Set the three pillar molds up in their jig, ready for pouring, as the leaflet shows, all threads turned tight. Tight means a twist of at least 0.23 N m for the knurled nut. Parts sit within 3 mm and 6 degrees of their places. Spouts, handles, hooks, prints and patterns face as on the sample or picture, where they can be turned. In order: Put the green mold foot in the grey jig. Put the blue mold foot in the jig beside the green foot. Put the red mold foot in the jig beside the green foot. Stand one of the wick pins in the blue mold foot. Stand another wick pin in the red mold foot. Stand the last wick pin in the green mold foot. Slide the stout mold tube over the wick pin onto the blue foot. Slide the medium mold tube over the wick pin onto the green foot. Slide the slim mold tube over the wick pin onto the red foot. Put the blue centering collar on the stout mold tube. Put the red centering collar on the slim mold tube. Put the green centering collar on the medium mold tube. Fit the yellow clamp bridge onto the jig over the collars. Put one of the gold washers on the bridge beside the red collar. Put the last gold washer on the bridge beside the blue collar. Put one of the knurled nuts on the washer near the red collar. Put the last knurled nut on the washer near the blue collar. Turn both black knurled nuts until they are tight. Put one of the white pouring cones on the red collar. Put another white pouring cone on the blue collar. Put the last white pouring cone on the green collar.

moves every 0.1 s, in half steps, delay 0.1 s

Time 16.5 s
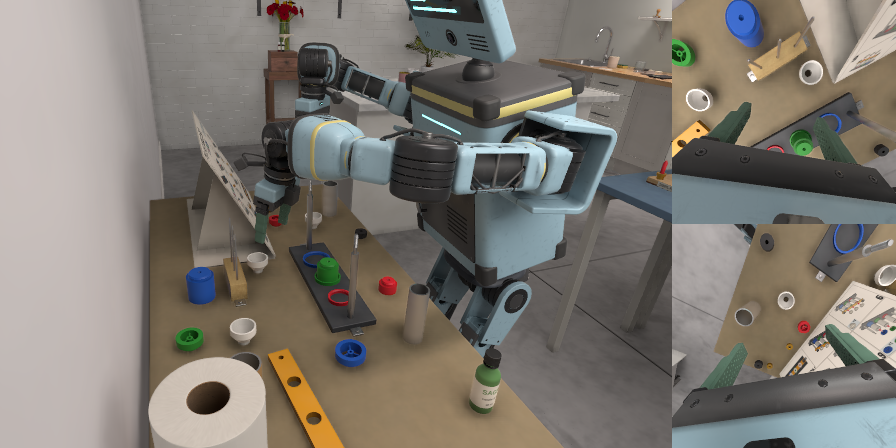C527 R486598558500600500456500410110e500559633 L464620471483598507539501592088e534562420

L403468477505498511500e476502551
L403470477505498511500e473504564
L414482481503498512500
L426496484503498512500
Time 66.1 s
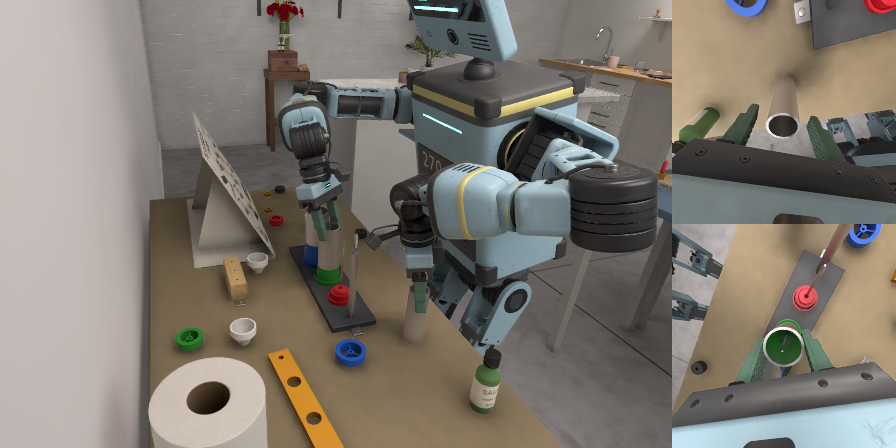C527 R502626480526595484450500414048e482568566 L544635433515599498511501599068e587560381

R501512502
R501510502
hold
hold
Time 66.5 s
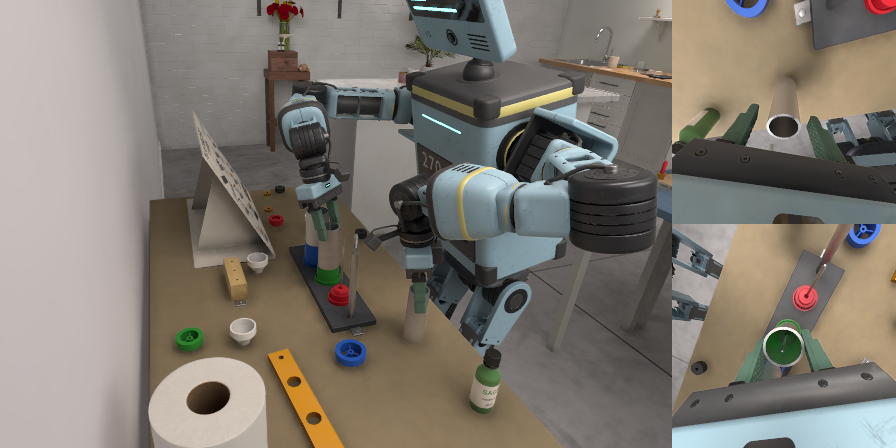C527 R502626480526595484449500414048e482568566 L544635433515599498511501599068e587560381

hold
R500506500501500502513 L499500498500500500466
R500502500500500500500
hold
hold
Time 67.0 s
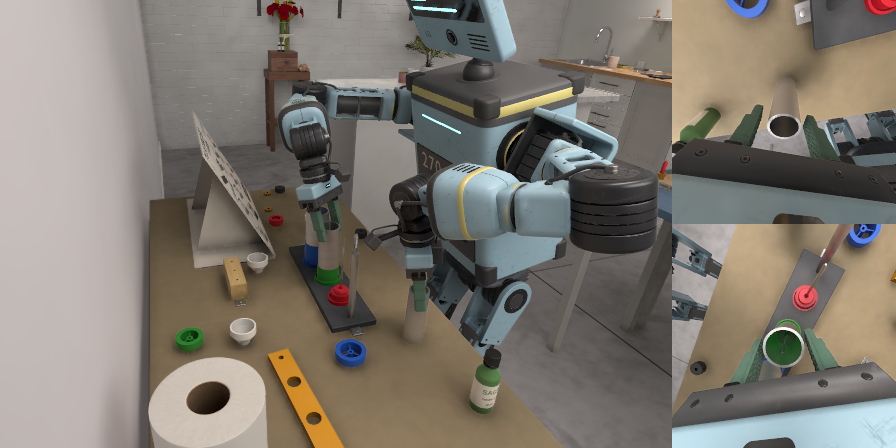C527 R502627480526595484449500414061e482569566 L544635433515599498511501599050e588560381

hold
R500500500 L501500502
hold
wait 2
R500476500500500500511 L500476500
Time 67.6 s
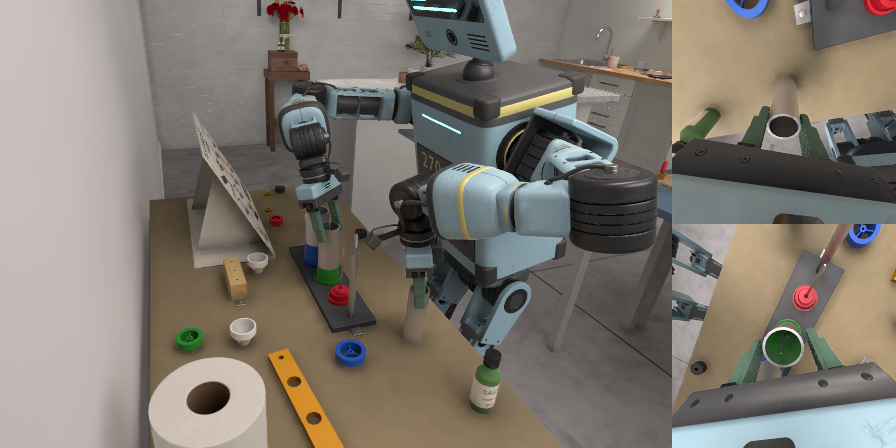C527 R501626480526595484449500414061e482568566 L544635433514599498511501599040e588560381

R500450500 L500450500
R500424500 L500424500
R500408500 L500408500
R500398500e508442498 L498398501
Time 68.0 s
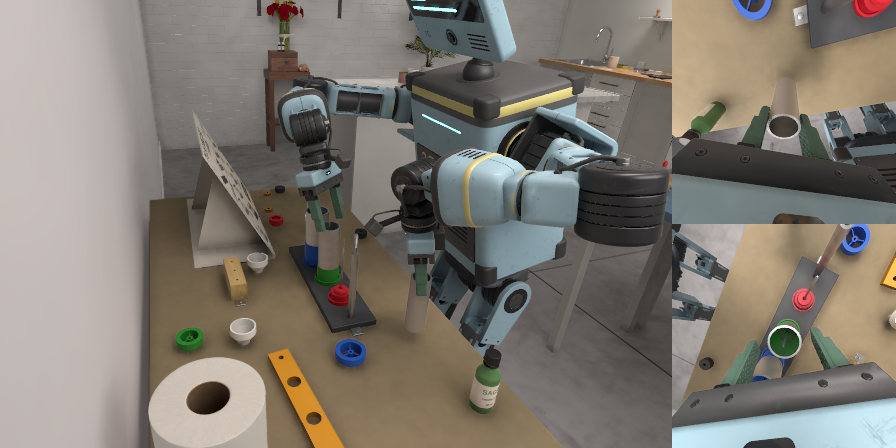C527 R501617480526595484449500414072e483564566 L544625433514599498511501599040e590557381

R498400505 L498398501e511458508
R491414522500492500500 L496398502e507456510
R479436543501486502500 L492398506500502500500e498456514
R467480566504478503500 L475406518500504500500e475452521
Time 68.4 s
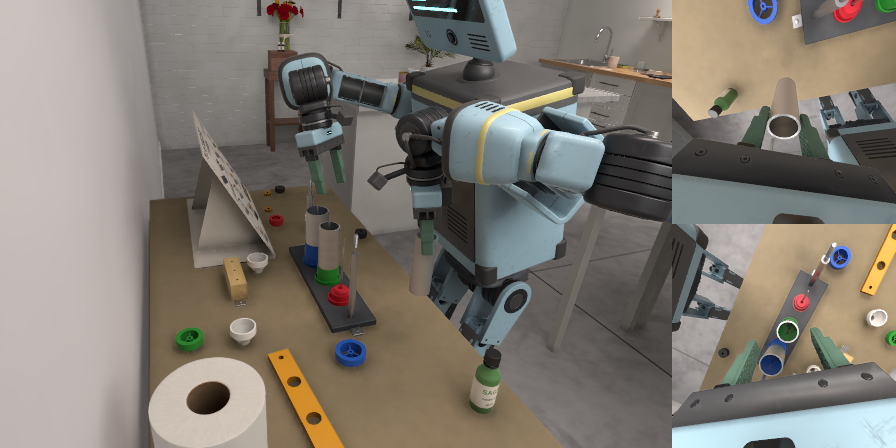C527 R500596482526595485451499413072e484552567 L544602433514599498511500599040e593548383

R457512582503472505500 L455416532500508500500e453444531
R454540590502472504500 L437440545499512498500
R453542588502472504500 L426452553500514500500
R456548589503470505500 L421466557500514500500
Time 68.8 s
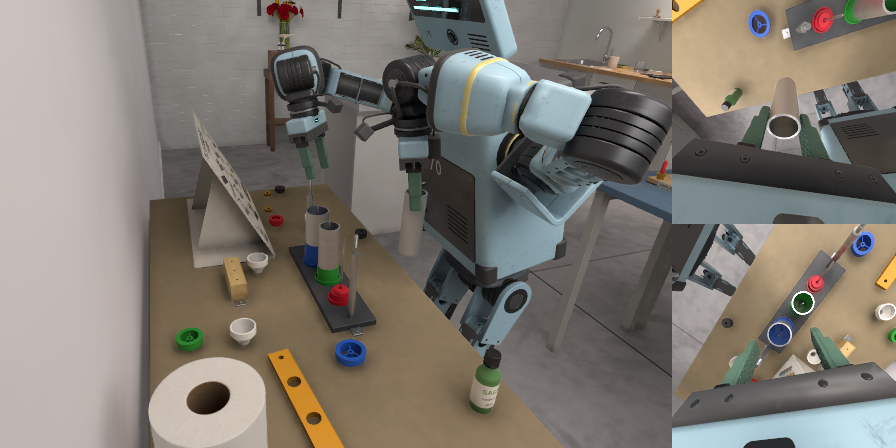C527 R492596498525596491468499405072e483554580 L535584440514599497517500599040e583537389

R457546587503470505500 L419470558501514502500
R457544587503472505500 L419478558501516502500e424474563
R457544587503472505500e508520565 L423490557501516502500e430480562
R457544587500472504500e512518563 L438520547500512500500
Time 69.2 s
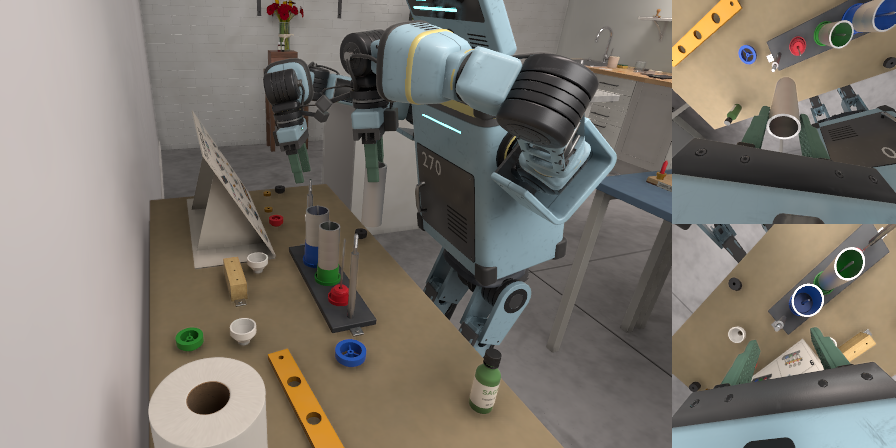C527 R481607519523597498492500400072e483562598 L515577453514599496529500596040e561530405

R456544585500470504500 L454546533500508500500
R456546585501470506500 L475554516
R456544585501472506500 L489544505501502502500
R458546584500472504500 L498524501
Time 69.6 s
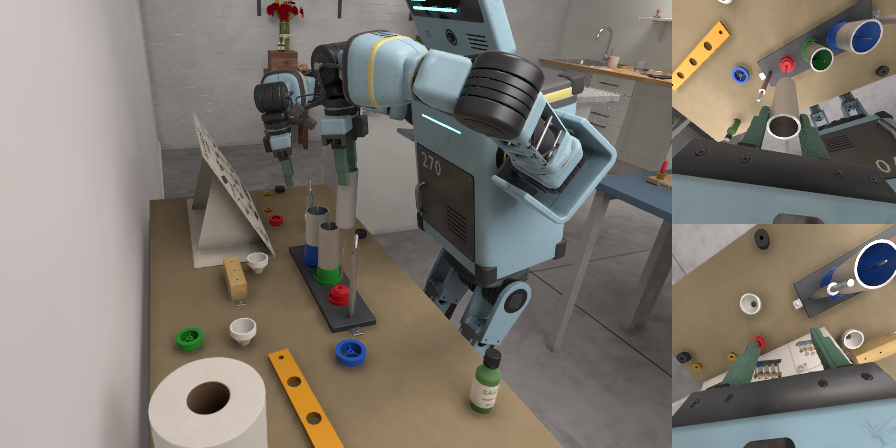C527 R472616536519598502512500401072e486566608 L506585460514599495534500594040e554532409

R459554581500472504500
R464568568500476504500
R472582553500482504500e516526528
R484590532499490503500e510528515
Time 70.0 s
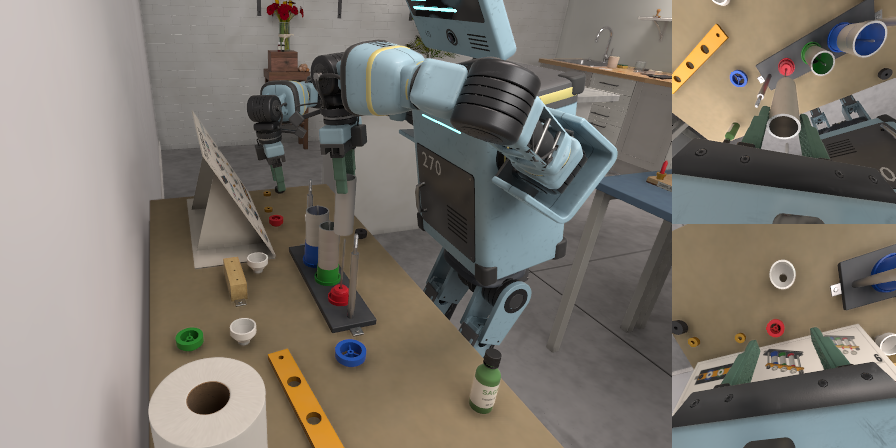C527 R463628553515599505531500405072e490572619 L506588460513599495535500594040e554534409

R492590515499496503500e502530504
R498574505
R500548500
R499522498500500500500
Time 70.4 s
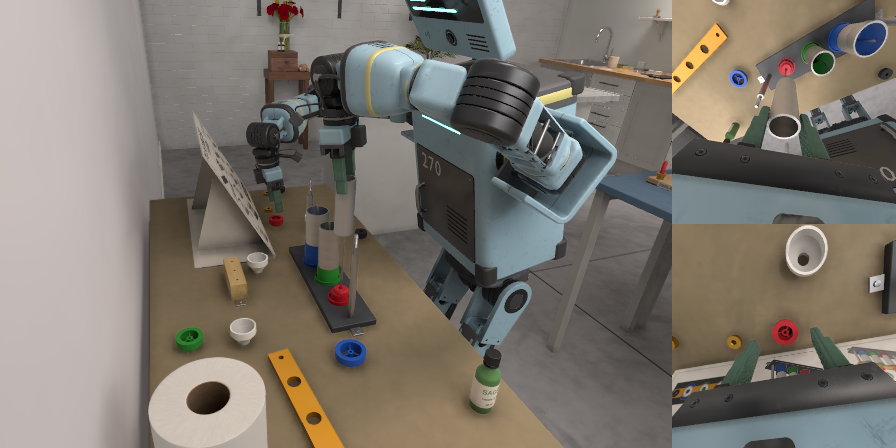C527 R461646557514599505536500407072e491578621 L506588460513599495535500594040e553534408

hold
hold
hold
L502518499498500501490
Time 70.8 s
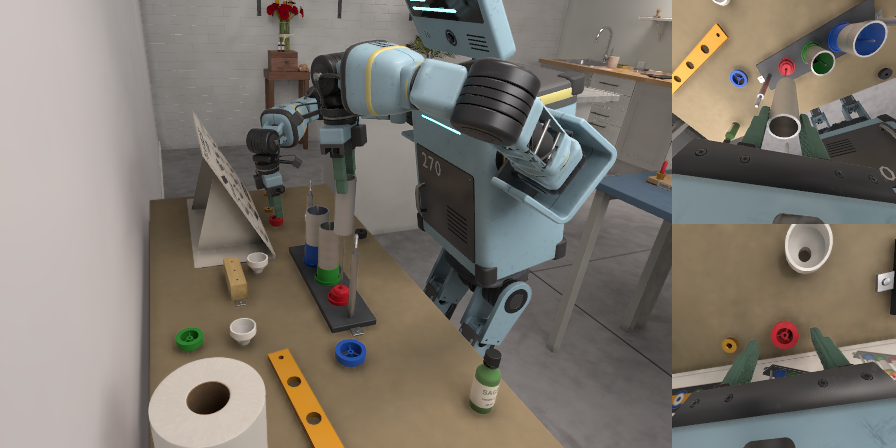C527 R460649557514599506536500407072e491579620 L506588460513599495535500594040e554534408

L502536499
L502558499499500498500e491520495
L499574498e488524497
L500582500
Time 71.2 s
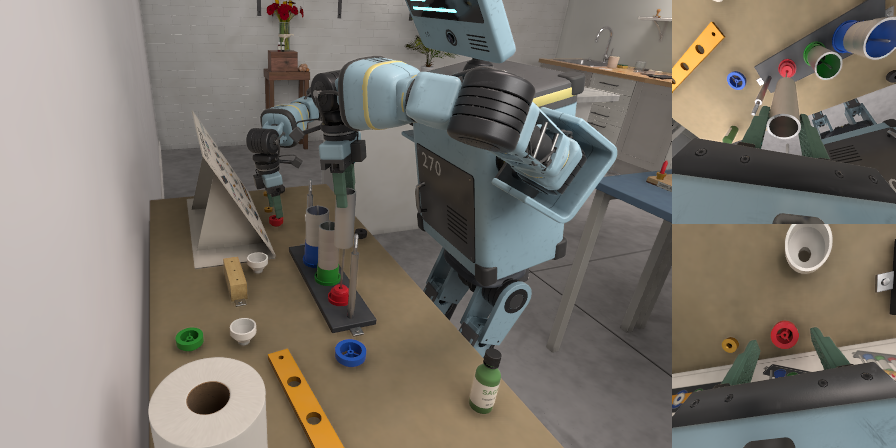C527 R460649557514599505536500407072e491579620 L506598459514599494535501594040e552537408

L500584500
L500580500
L500574500
L500556500e491522500
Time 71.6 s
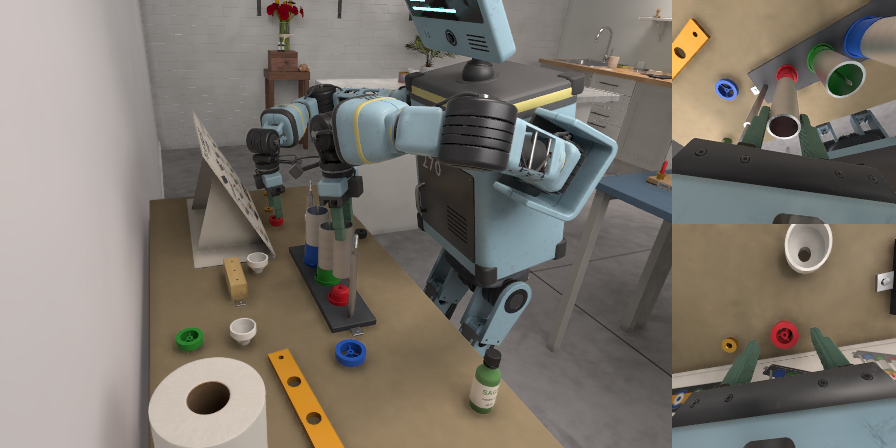C527 R460649557514599505536500407072e491579620 L506616459514599494535501594040e549545407

L500540500
L500526500
L500520500
L500512500
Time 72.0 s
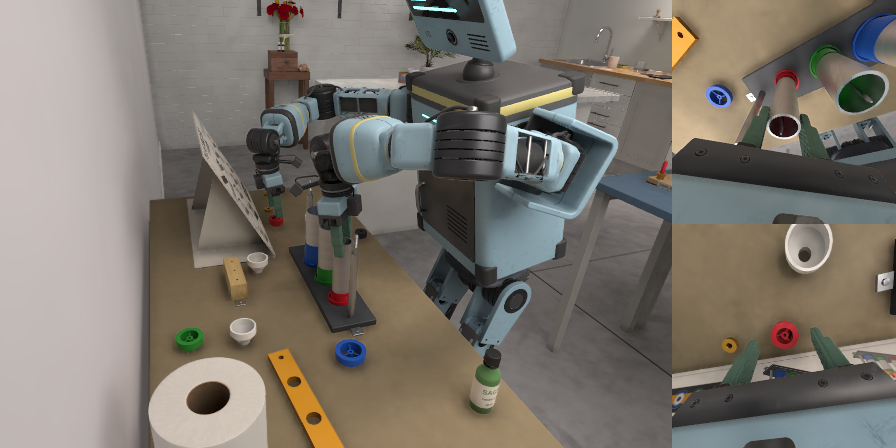C527 R460649557514599505536500407072e491579620 L506624459514599494535501594040e547549407

R500500500 L500514500
L500518500
L500518500
L500522500
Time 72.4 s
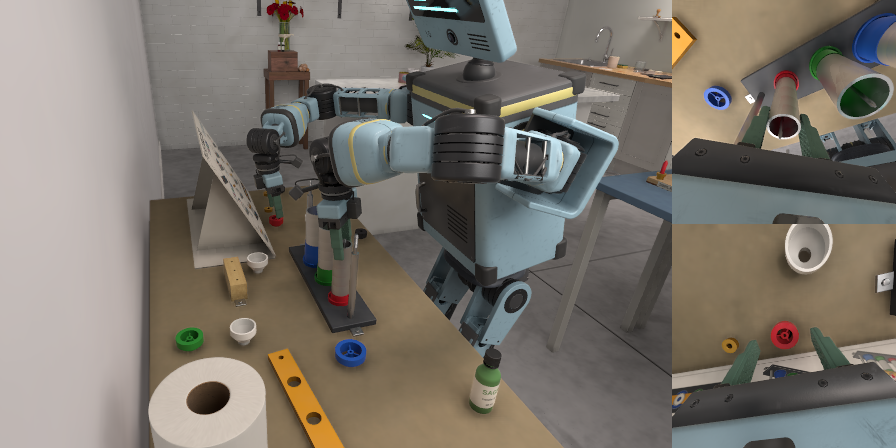C527 R461649557514599505536500407072e491579620 L506626459513599493535502594040e547550407

L501526497
L501528497
L501526497
L501518497
L503512496
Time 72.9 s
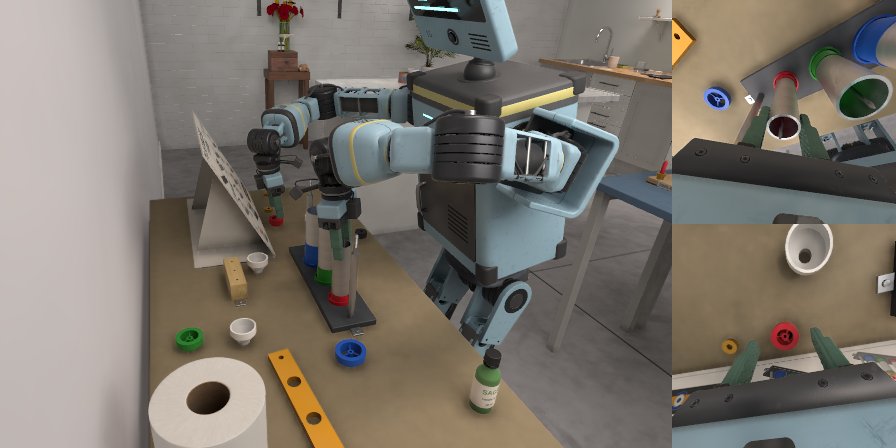C527 R461649557514599505536500407072e491579620 L506626460513599494535501594040e546551407

L503510496
hold
hold
hold
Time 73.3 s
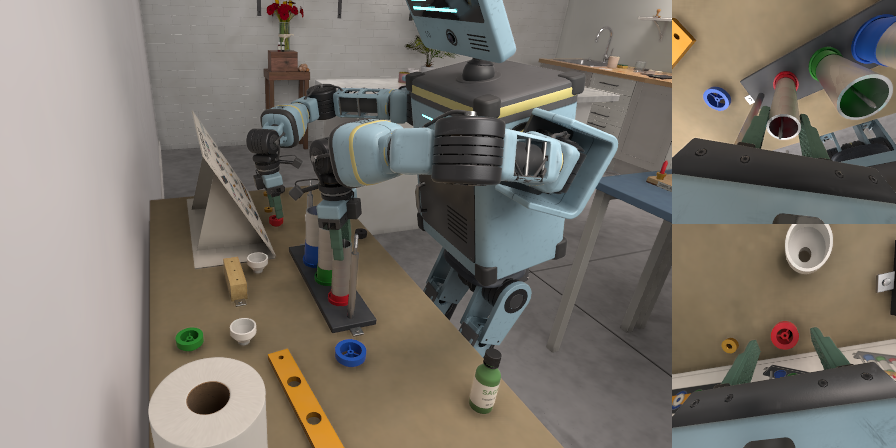C527 R461649557514599505536500407072e491579620 L506626459513599494535501594040e547551406

L500506500499500498513
L500502500500500500500
hold
hold
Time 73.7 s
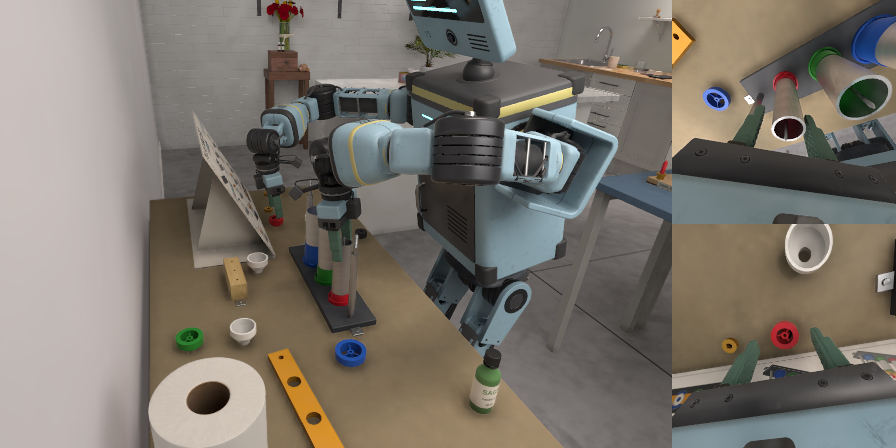C527 R460649557514599505536500407072e491579620 L506626460513599494535501594053e547551406

hold
hold
hold
hold
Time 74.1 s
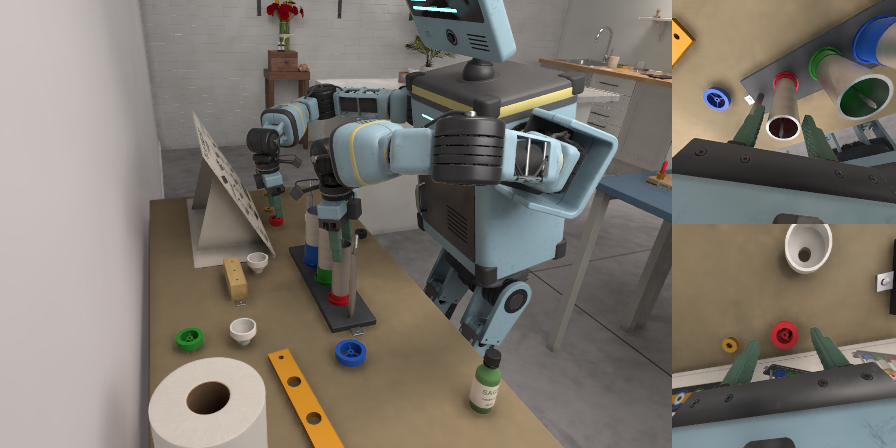C527 R460649557514599505536500407072e491579620 L506626460513599494535501594053e547551406

hold
L500478500500500500535
L500450500e510470502
L500424496e518458500
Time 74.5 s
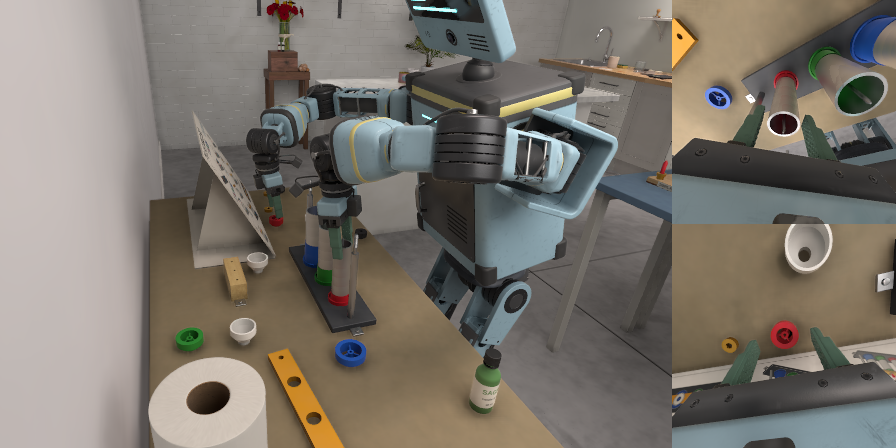C527 R460649557514599505536500407072e491579620 L506623459513599494535501594059e547550406

L501410488500502500500e524458495
L503414470501508502500e537466480
L506428446503512505500e550478465
L507452421503516507500e561494451
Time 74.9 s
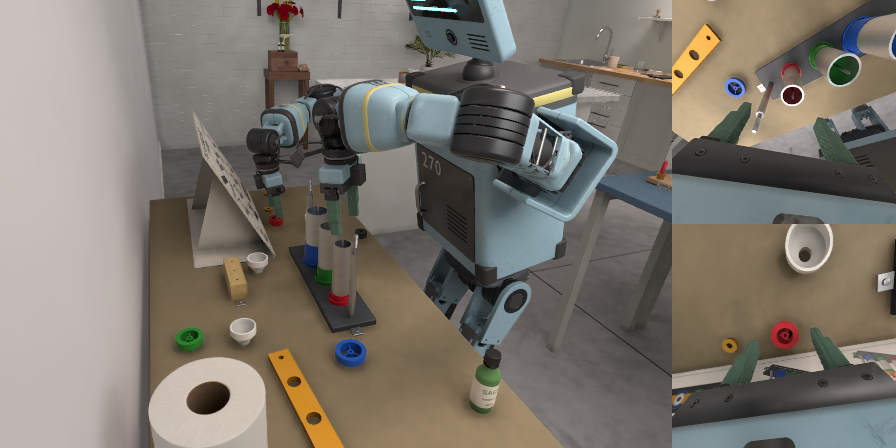C527 R460649557514599505536500407072e491579620 L507604455511599494538501592088e553541405

L508470405503520507500e567508446
L509484398505522506500e569522445
L507488399506524508500e570522451
L509510403505522506500e565530456
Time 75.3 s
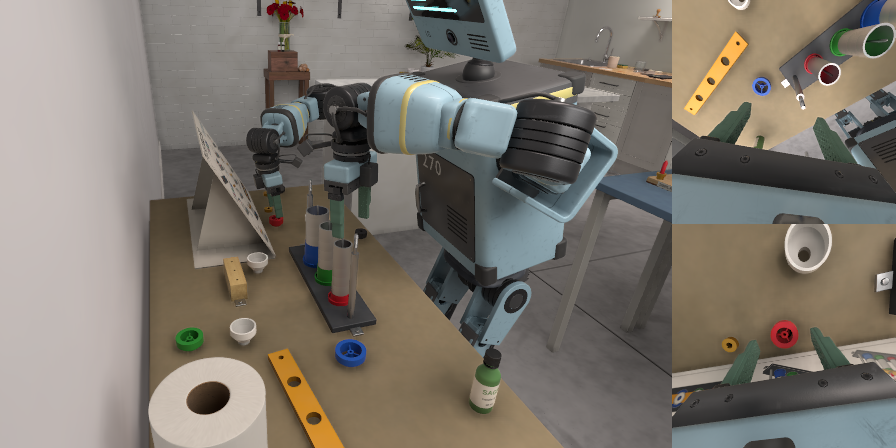C527 R460649557514599505536500407072e491579620 L509598434504600497552500586088e568542393

L507526412503520507500e557536462
L505556436503514505500e538538473
L504580461502508504500
L501596484
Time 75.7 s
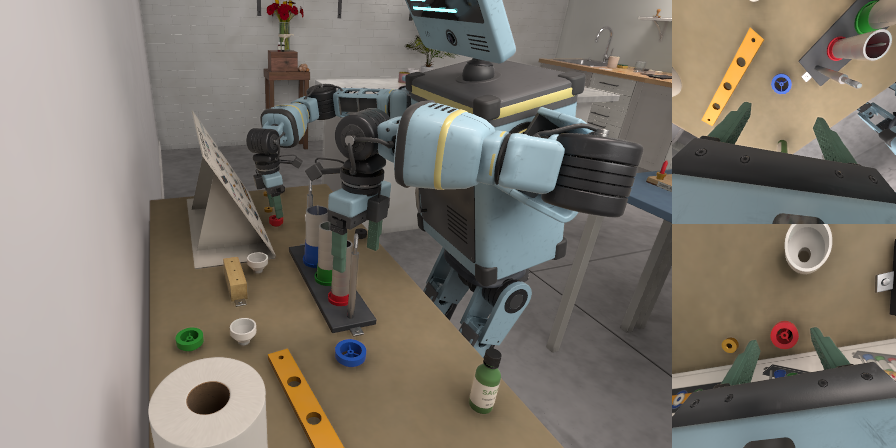C527 R460649557514599505536500407072e491579620 L511606418500600499562501578088e580550385

L500604496
L500604500e488534497
L501604502e487532500
L501600502e483536501
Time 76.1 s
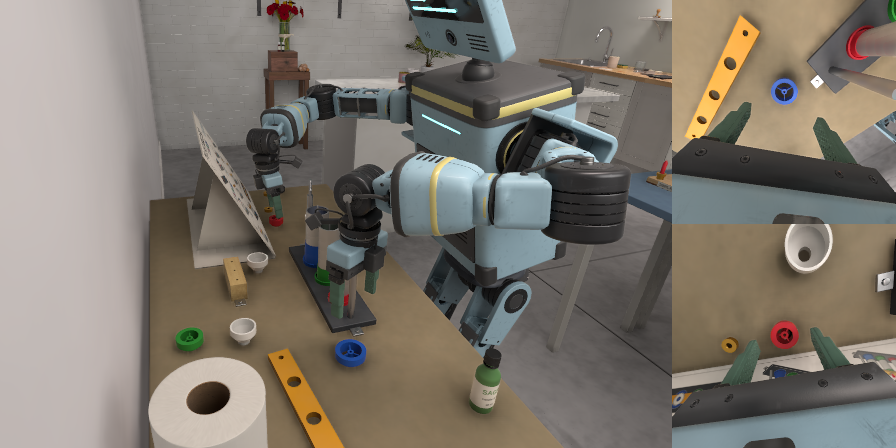C527 R460649557514599505536500407072e491579620 L511629416500600499563501578088e579558384

L498590501e484534503
L500574500
L500548500
L500526500
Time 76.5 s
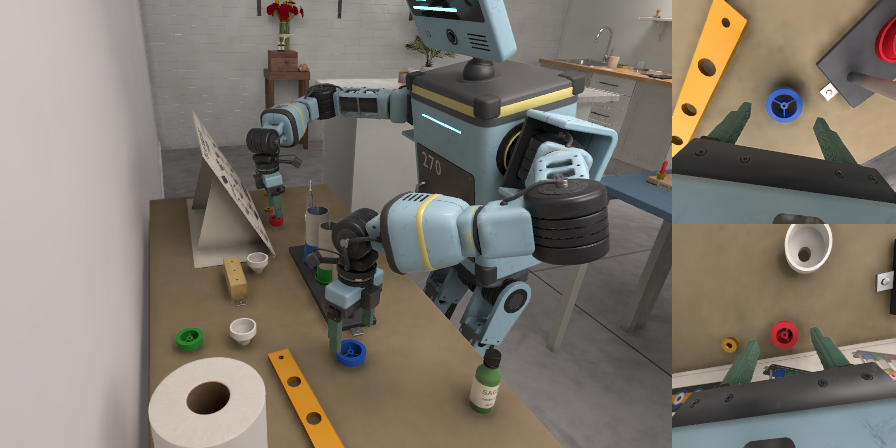C527 R460649557514599505536500407072e491579620 L511647416500600499563501578088e576566384

hold
hold
hold
L500518500
L500538500
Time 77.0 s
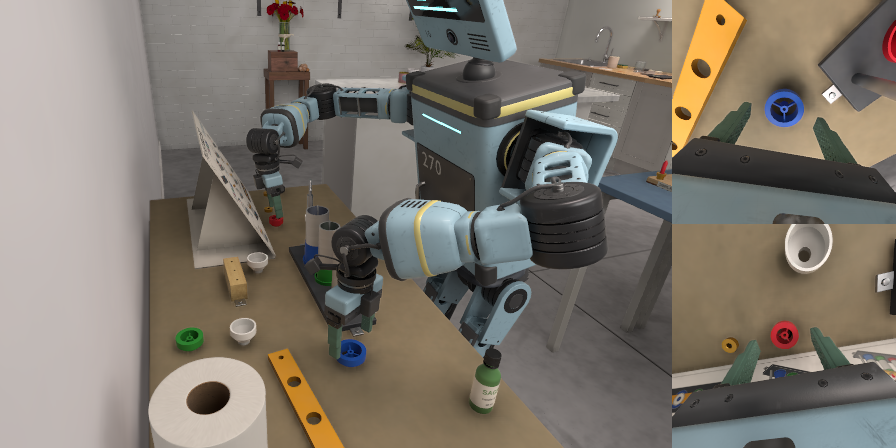C527 R460649557514599505536500407072e491579620 L511649416500600499563501578088e575567384

L503542501
L500530500
L500514500
L500504500500502500500
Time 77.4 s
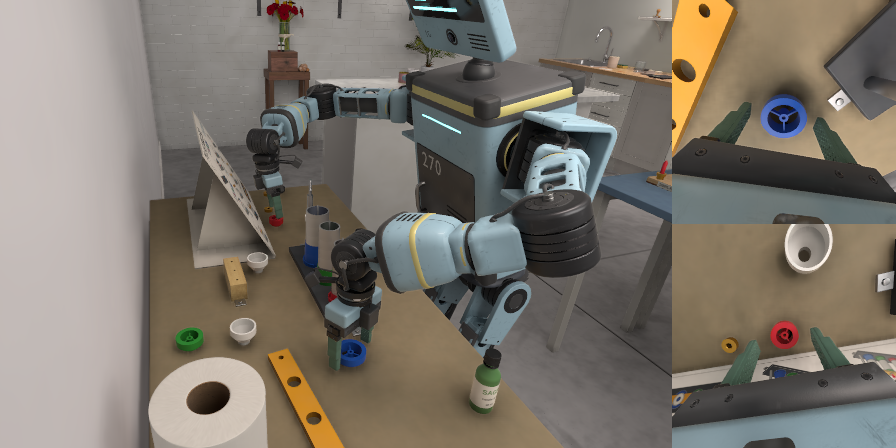C527 R460649557514599505536500407072e491579620 L511656416500600499563501578088e574571385

hold
hold
L500500500500500500465
hold
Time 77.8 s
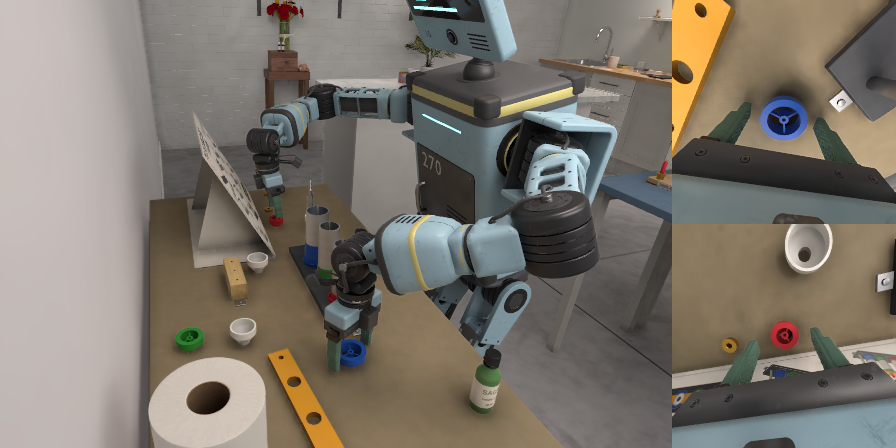C527 R460649557514599505536500407072e491579620 L511657416500600499564501577088e574571385

hold
hold
hold
hold
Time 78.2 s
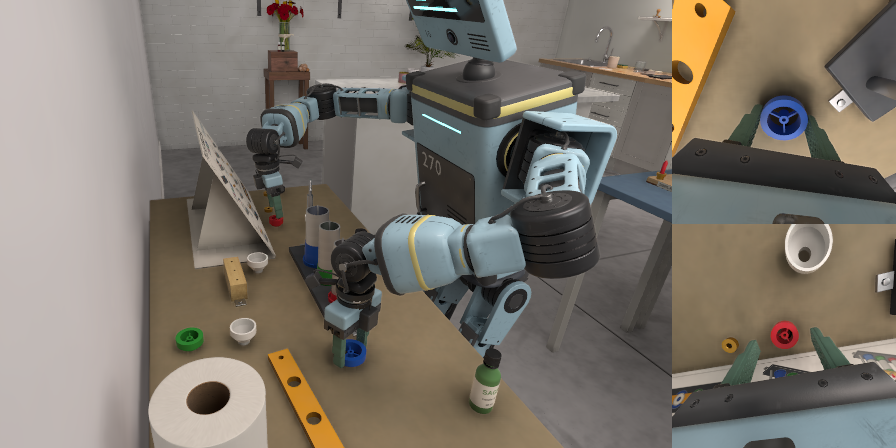C527 R460649557514599505536500407072e491579620 L511657416500600499564501577059e574571385

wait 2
L500476500
L500450500e509474496
L500424500e514462496
L500408500e516462497
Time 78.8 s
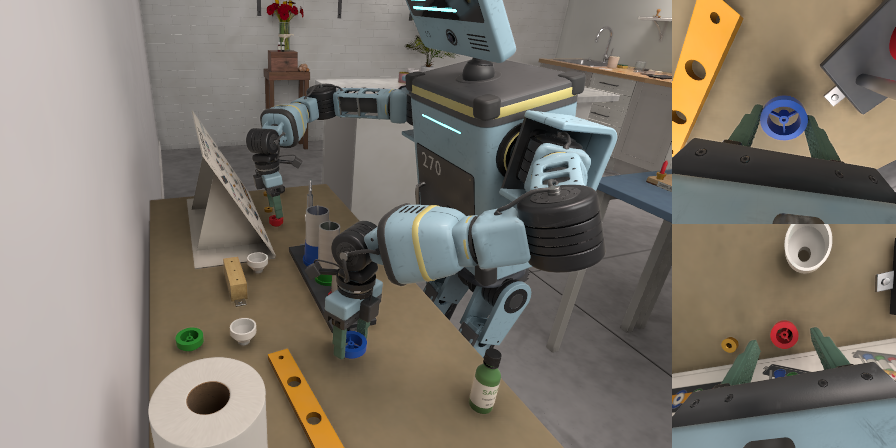C527 R460649557514599505536500407072e491579620 L511650416500600499564501577059e575568384

L498396501e519460498
L500398500e515462499
L500396500e513462500
L500396500e511460504
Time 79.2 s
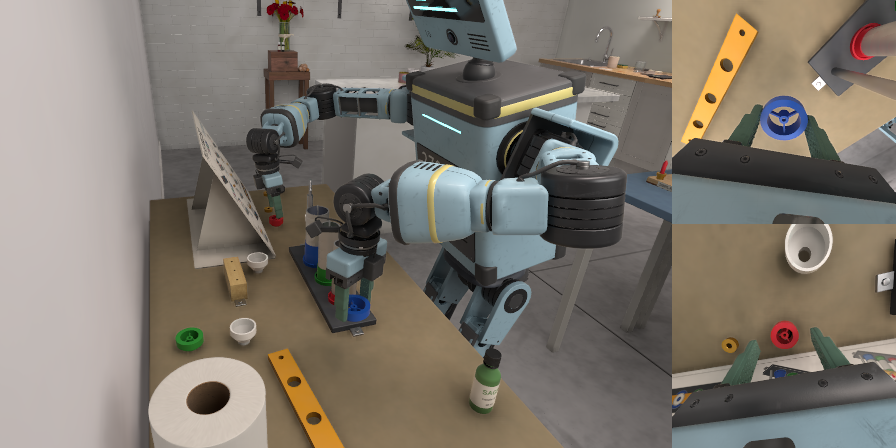C527 R461649557514599505536500407072e491579620 L511627416499600499564501577059e579560384

L500394500
L499394503
L497408517499498498500
L492418535500496500500
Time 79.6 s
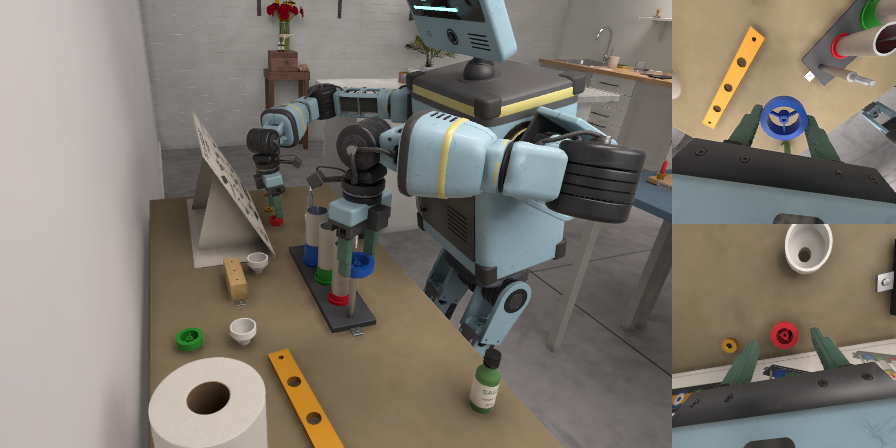C527 R461649557514599506536500407072e491579620 L511605417499600499563501577059e581552385

L485448562500494500500e465462525
L480478585500494500500e451466532
L477504597500492500500e440476537
L478518599500490500500e438486538
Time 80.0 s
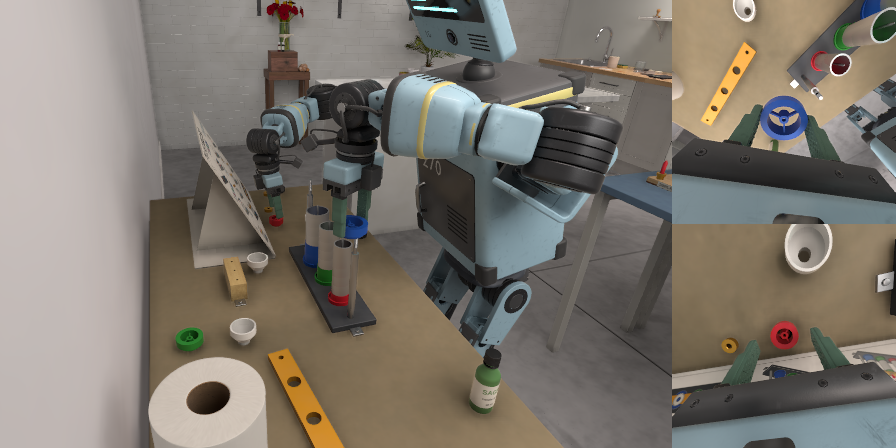C527 R461649557514599506536500407072e491579620 L507595432499600499560501580059e574544390

L478522599500490500500e435488544
L478524599502492499500e436490548
L479522601503492501500e435492555
L477520602501490502500e436492561
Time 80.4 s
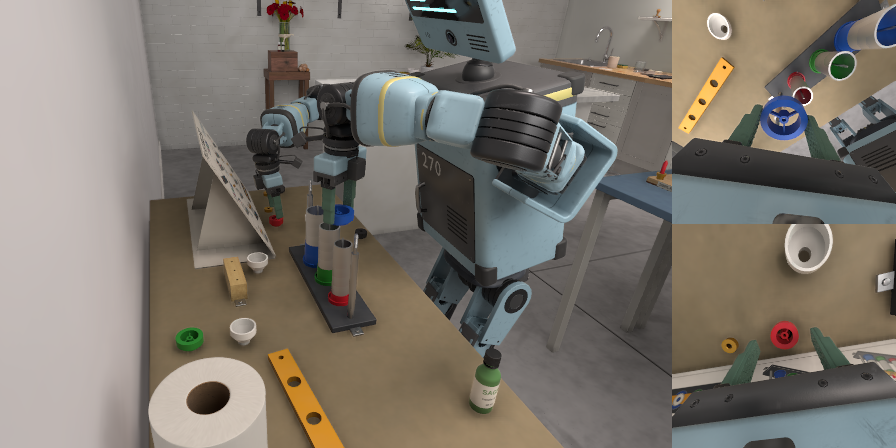C527 R460649557514599505536500407072e491579620 L502600454500600499554501584059e559541400

L476524600500490500500e436498566
L476522600500492500500e439500571
L478522599501492502500e444502573
L479524601501490502500e446506577
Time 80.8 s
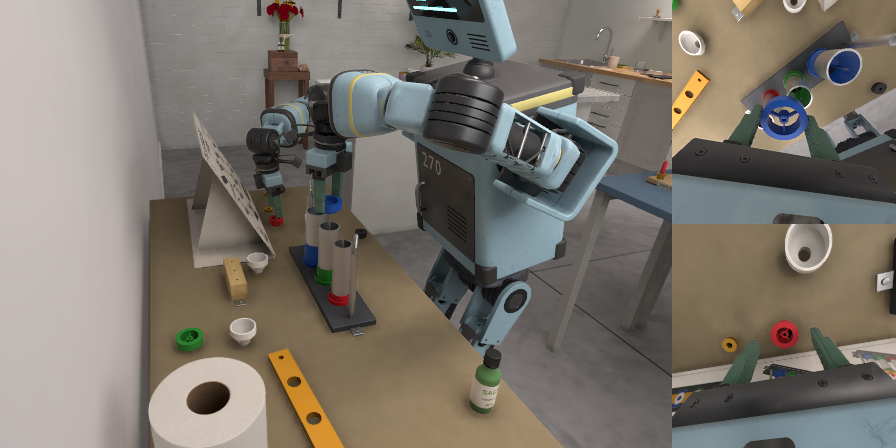C527 R460649557514599505536500407072e491579620 L496605476500600499548501588059e545540414

L479520596501490502500e453506578
L480520589500492500500e459508577
L484514569500494500500e472506562
L491512546e482506542
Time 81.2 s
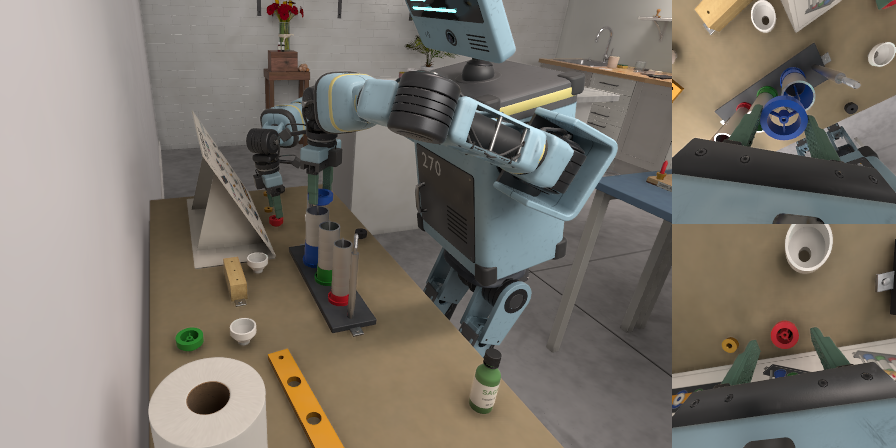C527 R460649557514599505536500407072e491579620 L492609496499600499542502591059e534541431

L495506522
hold
hold
hold
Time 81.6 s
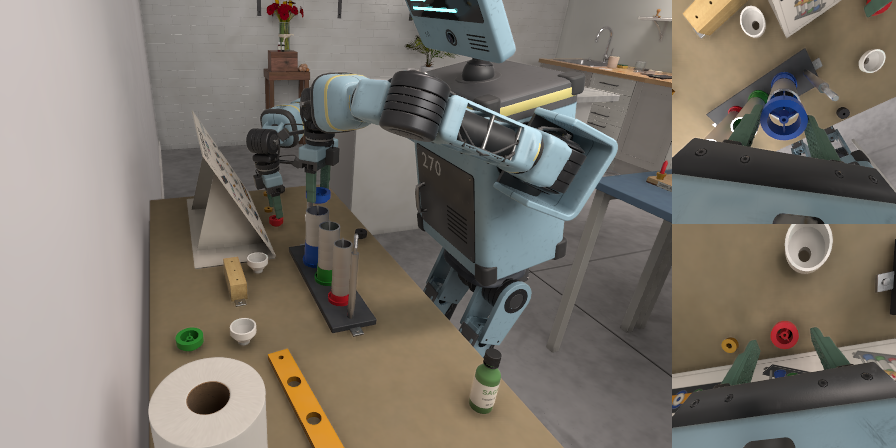C527 R460649557514599505536500407072e491579620 L490610500499600499541501591059e532542437

R500520500 L500512500502498499500
R500540500 L500524500
R500542500 L500528500
R500528500 L498524501
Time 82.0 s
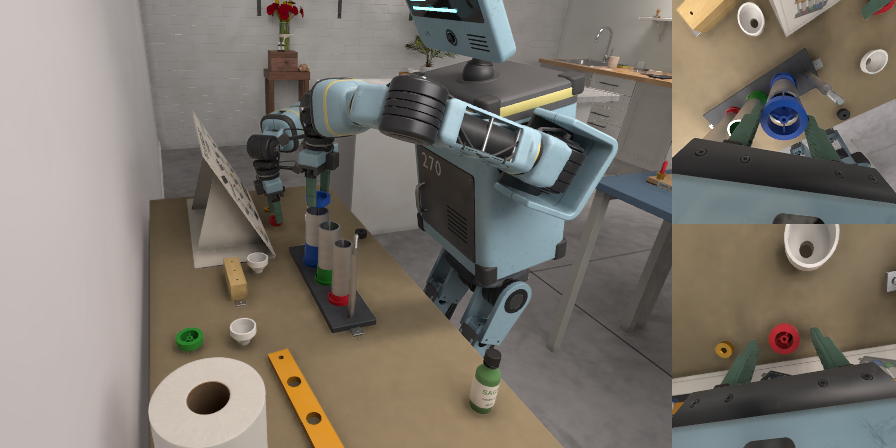C527 R461655557514599506536500407072e491581619 L491614500500600500541500591059e531544436

R500516500 L500522500
L500520500
R500500500 L500516500501500502500
L500512500
